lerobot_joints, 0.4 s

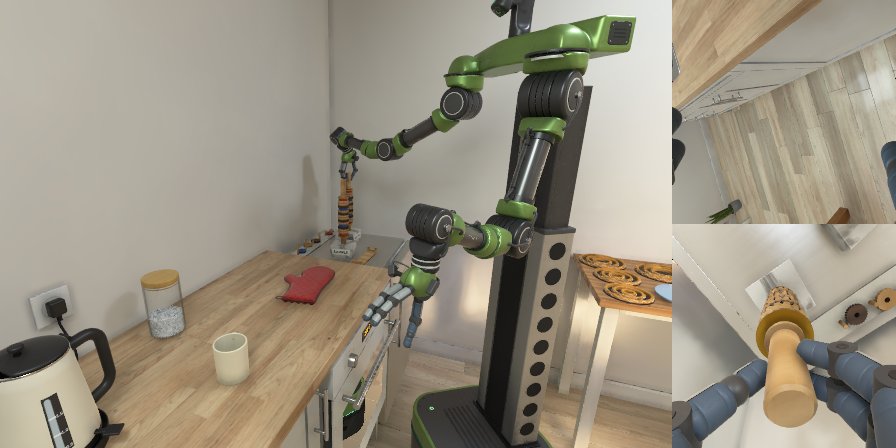R joints 58 55 50 -40 -105 -94, 380 -817 1209, 2 0 -100, 90 43 2, 16, tips 0 -17 144, 12 17 146, -12 16 145. L joints 26 14 99 0 -110 0, 583 464 1095, 61 29 -74, -66 -32 -68, 126, tips 0 75 145, 12 -74 147, -12 -74 147. Torso joints 825. Base. Camera 816 1083 1513, -18 -94 -28, -98 19 -1
{"right_j1.pos": 57.8, "right_j2.pos": 55.0, "right_j3.pos": 49.7, "right_j4.pos": -40.0, "right_j5.pos": -105.1, "right_j6.pos": -93.6, "right_grip.pos": 13, "right_thumb_x.pos": 0.0, "right_thumb_y.pos": -16.7, "right_thumb_z.pos": 143.7, "right_index_x.pos": 11.5, "right_index_y.pos": 16.8, "right_index_z.pos": 145.6, "right_middle_x.pos": -11.5, "right_middle_y.pos": 15.6, "right_middle_z.pos": 145.4, "left_j1.pos": 26.0, "left_j2.pos": 13.9, "left_j3.pos": 98.6, "left_j4.pos": 0.2, "left_j5.pos": -109.8, "left_j6.pos": -0.1, "left_grip.pos": 100, "left_thumb_x.pos": 0.0, "left_thumb_y.pos": 75.2, "left_thumb_z.pos": 145.4, "left_index_x.pos": 11.5, "left_index_y.pos": -74.1, "left_index_z.pos": 146.5, "left_middle_x.pos": -11.5, "left_middle_y.pos": -74.1, "left_middle_z.pos": 146.5, "t1.pos": 825.4, "forward.pos": 0.0, "left.pos": 0.0, "turn_left.pos": 0.0}

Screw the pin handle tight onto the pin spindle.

{"right_j1.pos": 58.2, "right_j2.pos": 61.8, "right_j3.pos": 36.0, "right_j4.pos": -38.1, "right_j5.pos": -113.7, "right_j6.pos": -72.1, "right_grip.pos": 16, "right_thumb_x.pos": 0.0, "right_thumb_y.pos": -19.4, "right_thumb_z.pos": 144.0, "right_index_x.pos": 11.5, "right_index_y.pos": 19.8, "right_index_z.pos": 145.7, "right_middle_x.pos": -11.5, "right_middle_y.pos": 18.4, "right_middle_z.pos": 145.7, "left_j1.pos": 26.0, "left_j2.pos": 13.9, "left_j3.pos": 98.7, "left_j4.pos": 0.2, "left_j5.pos": -109.9, "left_j6.pos": -0.1, "left_grip.pos": 100, "left_thumb_x.pos": 0.0, "left_thumb_y.pos": 75.2, "left_thumb_z.pos": 145.4, "left_index_x.pos": 11.5, "left_index_y.pos": -74.1, "left_index_z.pos": 146.5, "left_middle_x.pos": -11.5, "left_middle_y.pos": -74.1, "left_middle_z.pos": 146.5, "t1.pos": 825.0, "forward.pos": 0.0, "left.pos": 0.0, "turn_left.pos": 0.0}
